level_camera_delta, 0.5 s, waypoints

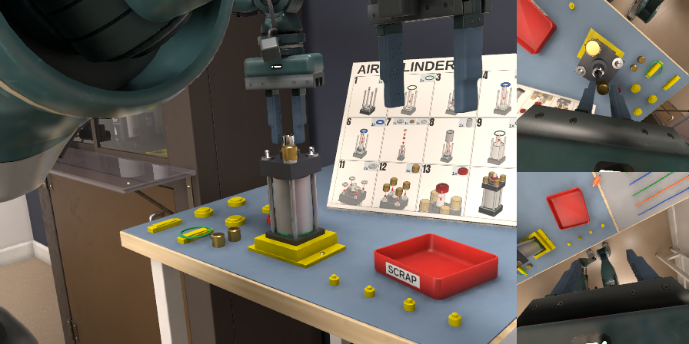R 160 59 530, 1 100 0, 48 0 -88, 82. L 35 135 826, 0 100 0, -89 0 45, 26. Base. Camera 310, -2 22 97, 100 8 0

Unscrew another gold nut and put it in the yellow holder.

R500500500 L500501499500629500500 B500500500
